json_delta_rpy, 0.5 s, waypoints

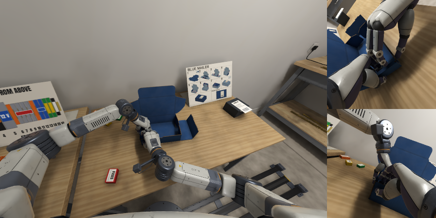R 443 110 70, 49 45 -74, 79 12 60, 28, tips 15 26 124, 20 70 126, 4 67 125, -12 68 122, -27 70 110. L 503 132 31, -1 23 -97, -9 97 23, 10, tips 16 -36 124, 21 -58 123, 4 -64 124, -12 -62 121, -28 -64 109. Base. Head 0 45. Camera 128 -1 615, 71 0 -71, 0 -100 0

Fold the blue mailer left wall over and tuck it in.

{"right": {"position": {"x": 0.0, "y": 2.0, "z": -20.0}, "rotation": {"roll": -1.6, "pitch": 2.4, "yaw": 0.2}, "grip": 0.14, "thumb": {"thumb_x": 0.5, "thumb_y": -0.1, "thumb_z": -0.4}, "index": {"index_x": -0.6, "index_y": -28.8, "index_z": -9.9}, "middle": {"middle_x": 0.0, "middle_y": -0.5, "middle_z": -0.1}, "ring": {"ring_x": 0.0, "ring_y": 0.1, "ring_z": 0.0}, "little": {"little_x": 0.0, "little_y": 0.2, "little_z": 0.0}}, "left": {"position": {"x": 2.0, "y": -4.0, "z": 0.0}, "rotation": {"roll": -12.6, "pitch": -0.8, "yaw": 0.0}, "grip": 0.22, "thumb": {"thumb_x": -1.2, "thumb_y": 7.0, "thumb_z": 0.1}, "index": {"index_x": 0.0, "index_y": -6.0, "index_z": 1.7}, "middle": {"middle_x": 0.0, "middle_y": 0.0, "middle_z": 1.0}, "ring": {"ring_x": 0.0, "ring_y": -2.9, "ring_z": 1.0}, "little": {"little_x": 0.0, "little_y": -2.6, "little_z": 0.0}}, "base": {"forward": -0.1, "left": 0.4, "turn_left": 0.0}, "head": {"pan": -0.7, "tilt": -0.2}}
